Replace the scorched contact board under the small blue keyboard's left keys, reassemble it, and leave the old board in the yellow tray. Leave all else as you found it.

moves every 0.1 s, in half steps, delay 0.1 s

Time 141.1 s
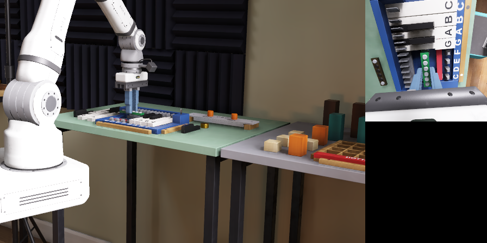C511 R466579684500600500445500416017e434464617

R502524499495498493500
R500518500495500493500
R500512500
hold
R498504501
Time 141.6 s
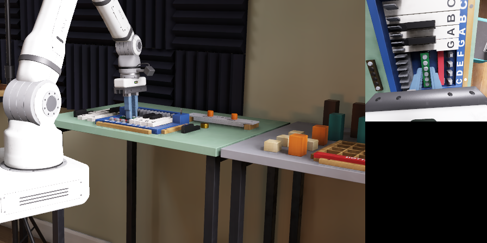C511 R467584684506600496446500416017e434466621

R496504502503500501500
R496504502504500505500
R500504500505500507500
R500504500503500507500
R500504500502500506500
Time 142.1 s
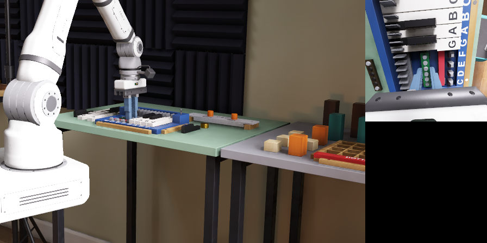C511 R466585684503600499446500416017e435466621

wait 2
R500502500
hold
R500502500500500500510
R500502500500500500508
hold
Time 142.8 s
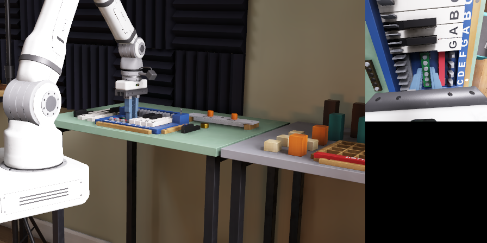C511 R466586684500600500446500416017e436466621

hold
R500498500
R500492500
R500486500
R500478500
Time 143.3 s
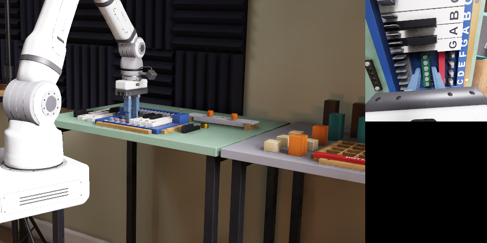C511 R466585684500600500446500416025e435466620

R498470501500496500492
R490464507500480500500
R478460516501460502500
R465466526501440502500
R457476532500424500500
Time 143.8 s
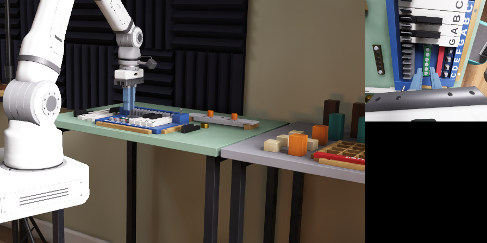C511 R463576686500600500464500407017e433464617

R452484536500416500500
R452490536500414500500
R452496536501414502500
R452502536499414503500
R454510535498416501500
